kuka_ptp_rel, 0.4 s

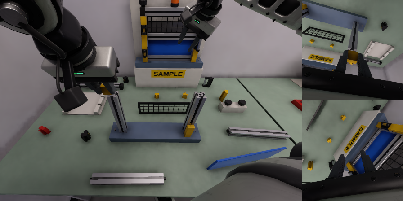R joints 111 66 -90 101 -94 85 -85, 508 -341 314, 47 -1 -88, 77 49 41, 41. L joints 119 21 -93 117 -85 77 -106, 378 -10 287, 37 -16 -91, 38 92 -1, 25. Torso joints 404. Base. Head -22 45. Camera 115 -31 480, 65 -27 -71, -38 -92 0

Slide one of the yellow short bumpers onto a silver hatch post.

L: PTP_REL {A1 -1.77, A2 -0.33, A3 -1.79, A4 1.39, A5 -3.01, A6 -1.38, A7 1.50}
L: GRIP(0.3)
